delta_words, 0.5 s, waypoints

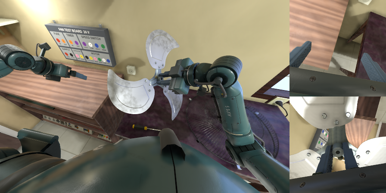R 68 258 323, -60 56 57, -32 49 -81, 23. L -367 313 414, 15 79 59, 98 -4 -19, 110. Base. Head 11 49. Camera 1393, 0 75 66, 100 0 0

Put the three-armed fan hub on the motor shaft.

R up 1 tipaway 0 close 10 L right 0 B498497479 E500499
